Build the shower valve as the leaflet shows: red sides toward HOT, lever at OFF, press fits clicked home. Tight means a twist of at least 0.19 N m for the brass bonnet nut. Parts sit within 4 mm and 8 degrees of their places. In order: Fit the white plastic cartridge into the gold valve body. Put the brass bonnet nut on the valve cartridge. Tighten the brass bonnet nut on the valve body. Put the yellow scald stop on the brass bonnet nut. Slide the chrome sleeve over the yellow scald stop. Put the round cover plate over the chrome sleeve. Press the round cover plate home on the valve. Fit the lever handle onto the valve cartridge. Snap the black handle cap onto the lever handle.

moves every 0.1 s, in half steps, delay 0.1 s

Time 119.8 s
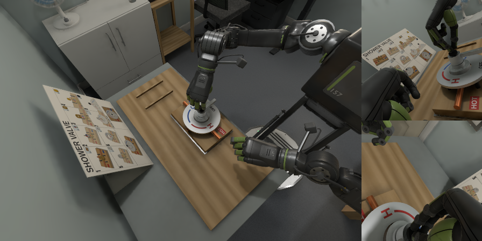C562 R511645337500600500461500408000t515540624i524551626m506551626r490541566l478539560e544633420 L539647297467589530588541476021t517479606i517428607m506457574r490460566l478461559e633615225

R502520501t501509497i498495498m500495497r500500499l501500499
R504528501t502519492i497490496m499491495r500500497l501500497
R502538501t504528486i496487493m499487492
R500544500i496487494r500500497
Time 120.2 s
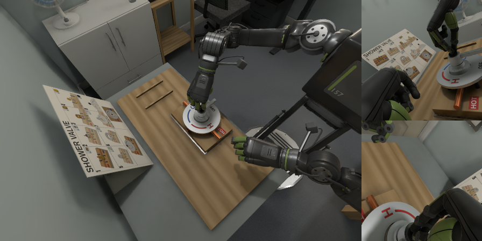C562 R511646337498600498460498408000t514542624i523548625m505547624r490541564l479539557e545634422 L540647297466589530588541476021t517479606i517428607m506457574r490460566l478461559e633615225

R501546498m500490494r500500497l501500498
R499542497l501501498
R494528498r500500497l500500498
R494510498t506526488i500489495r500500497l500500498
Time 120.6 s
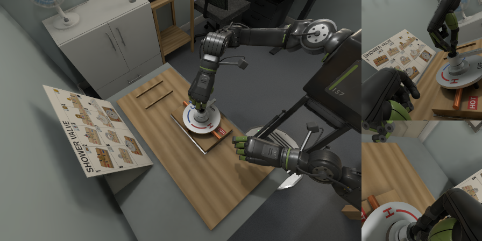C562 R512646337499600498461498408000t513542623i519548624m505547623r490540561l479540555e545634421 L540647297466589530588541476021t517479606i517428607m506457574r490460566l478461559e633615225

R496496499l500500498
R498484499t505525488
R503476499t504513494i501495497m501499498r500500501l500500501
R506476500t502491500i503515502m501516502r500500502
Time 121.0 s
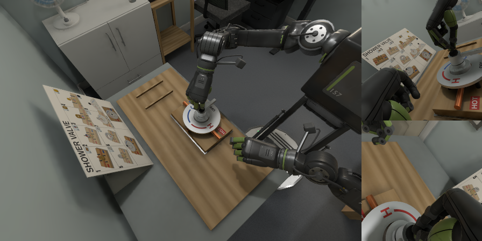C562 R510643337500600500461500408000t514543623i521550625m505549624r490540559l479540554e544633420 L539647297467589530588541476021t517479606i517428607m506457574r490460566l478461559e633615225

R506484500t501475502i503525501m501524502r500501505l500499505
Rt501473502r500500504
Rt500480501i501516499m500517500r500500504
Rl500500502
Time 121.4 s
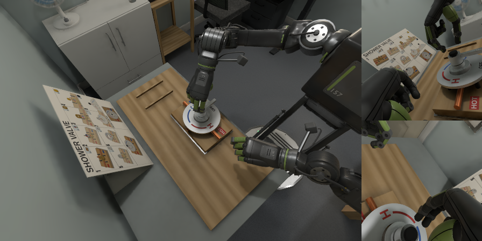C562 R511642337500600500461500408039t515519625i524574626m506572625r490540564l478539558e543633419 L539647297466589530588541476021t517479606i517428607m506457574r490460566l478461559e633615225

Rr500500502
R504496499
Rt500498500i500502500m500502500 Lt499503500i499496500
R498496506498498499500t500488500i500513500m500512500 Lt498510508i498486512
R491498516496496501500t500488500i500512500 L503496499t499514515i499486516
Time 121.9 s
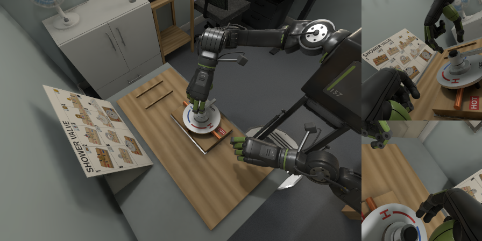C562 R510642337500600499461499408051t515514624i524580625m506580625r490540566l478539559e544632420 L539647297466589530588541476027t516482608i516423611m506457574r490460566l478461559e633615225

R476500543490490499500 Lt499513515
R459498569482484498500 Li500495506
R442496589474478496500 Li500498502
R435498597472476495500 Lt500501501
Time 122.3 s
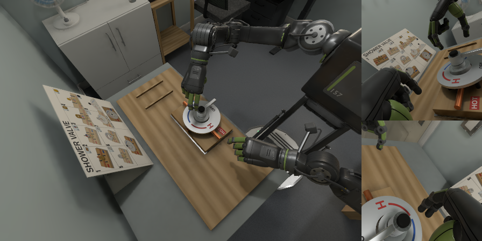C562 R503642348502599489470490405069t515505624i524589625m506589625r490540566l478539559e550630430 L539647297467589530588541476045t515495623i515411624m506457574r490460566l478461559e633615225

R435500599472476495500
R435500597474474496500 L503498499t500501500
R444498583478476495500
R456498566483480494500
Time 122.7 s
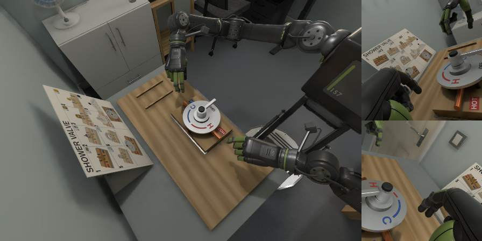C562 R487643370512594468488470406070t515504624i524589625m506589625r490540566l478539559e548631427 L539647297467589530588541476046t515495623i515411624m506457574r490460566l478461559e633615225

R463498557487482496500
R470502549489484496500
R475506538490488497500
R486504523496490499500
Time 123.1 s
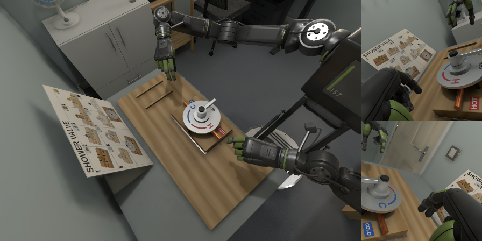C562 R479643380518590460496461408070t515504624i524589625m506589625r490540566l478539559e539625416 L539647297466589530588541476046t515496623i515411624m506457574r490460566l478461559e633615224

R498498508501494498500
R504496499
R507498498502500501500
hold
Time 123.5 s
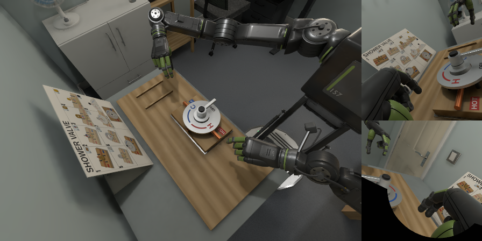C562 R478644381520589460499460409070t515504624i524589625m506589625r490540566l478539559e537621412 L539647297466589530588541476047t515496623i515411624m506457574r490460566l478461559e634615224

R504496499
hold
hold
hold
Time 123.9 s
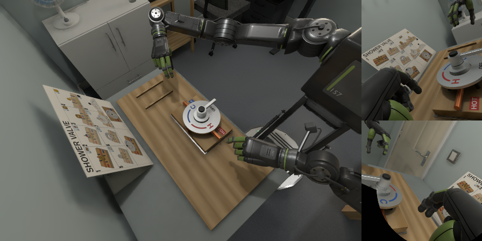C562 R478644382520590460499460408070t515504624i524589625m506589625r490540566l478539559e537621413 L539647297467589530588541476047t515496623i515411624m506457574r490460566l478461559e633615224

hold
hold
hold
hold
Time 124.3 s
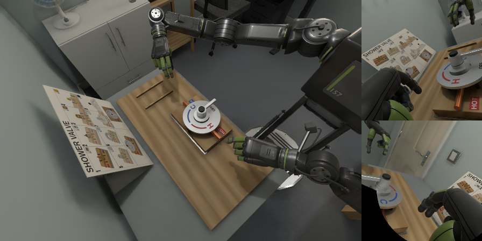C562 R478644381520590460499460408070t515504624i524589625m506589625r490540566l478539559e537621413 L539647297467589530588541476047t515496623i515411624m506457574r490460566l478461559e633615224

hold
hold
hold
hold
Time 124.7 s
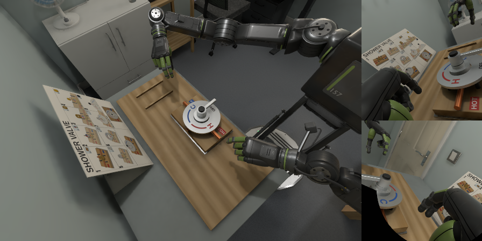C562 R478644381520590460499460408070t515504624i524589625m506589625r490540566l478539559e537621413 L539647297467589530588541476047t515496623i515411624m506457574r490460566l478461559e633615224

done
